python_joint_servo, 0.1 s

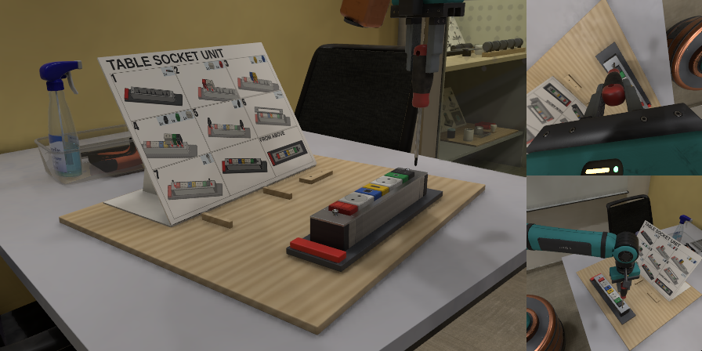R joints 10 10 83 0 86 -109, 756 -119 251, 0 0 -100, -99 -17 0, 31. Camera 61 414 335, 90 -32 -30, -35 -94 -3
arm.servo_j([0.169, 0.180, 1.452, 0.000, 1.504, -1.906])
arm.gripper.move(0.031)

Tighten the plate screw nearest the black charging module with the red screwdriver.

arm.servo_j([0.153, 0.185, 1.454, 0.001, 1.498, -1.891])
arm.gripper.move(0.000)
